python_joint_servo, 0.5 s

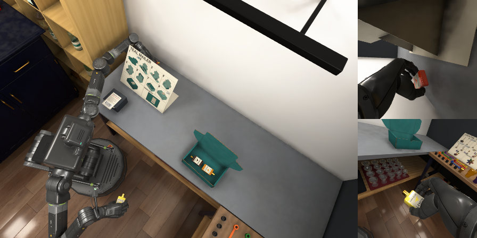R joints 40 65 8 139 81 -87 47, 421 -245 54, 2 32 -95, 99 15 7, 43, tips 15 18 125, 21 78 126, 4 74 125, -12 71 122, -27 72 110. L joints 82 100 -59 41 140 -87 -129, 351 771 56, 54 27 -80, -49 87 -4, 44, tips 16 -19 124, 21 -76 125, 4 -80 126, -12 -72 121, -27 -74 109. Torso joints 101. Base. Camera 657 -235 1374, -1 40 -91, 98 20 8
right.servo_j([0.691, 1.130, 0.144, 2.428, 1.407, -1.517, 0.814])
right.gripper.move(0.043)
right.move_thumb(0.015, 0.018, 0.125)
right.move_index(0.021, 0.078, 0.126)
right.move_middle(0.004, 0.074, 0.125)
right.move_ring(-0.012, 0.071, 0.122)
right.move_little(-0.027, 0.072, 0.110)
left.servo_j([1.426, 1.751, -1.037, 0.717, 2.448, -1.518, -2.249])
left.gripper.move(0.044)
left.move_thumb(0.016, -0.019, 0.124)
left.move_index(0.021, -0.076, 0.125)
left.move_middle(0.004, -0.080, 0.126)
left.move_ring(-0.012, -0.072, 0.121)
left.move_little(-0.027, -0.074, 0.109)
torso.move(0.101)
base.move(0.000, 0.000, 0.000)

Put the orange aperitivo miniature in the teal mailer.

right.gripper.move(0.028)
right.move_thumb(0.017, 0.034, 0.122)
right.move_index(0.021, 0.067, 0.124)
right.move_middle(0.004, 0.069, 0.123)
right.move_little(-0.027, 0.073, 0.110)
left.servo_j([1.426, 1.756, -1.031, 0.733, 2.445, -1.513, -2.237])
left.gripper.move(0.029)
left.move_thumb(0.016, -0.035, 0.121)
left.move_index(0.021, -0.069, 0.124)
left.move_middle(0.004, -0.072, 0.124)
left.move_ring(-0.012, -0.073, 0.121)
